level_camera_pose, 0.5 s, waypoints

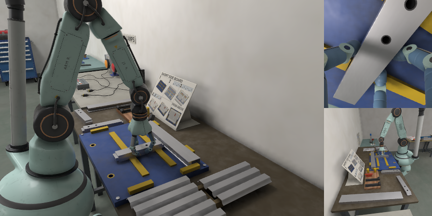R -98 530 873, -4 100 4, 49 6 -87, 41, tips 0 -34 147, 19 17 144, -20 17 144. Base. Camera 1347, -1 37 93, 100 1 0
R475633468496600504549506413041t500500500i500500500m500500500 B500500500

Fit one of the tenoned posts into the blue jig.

R479633471497600503549504413025t500517494i492490496m508491496
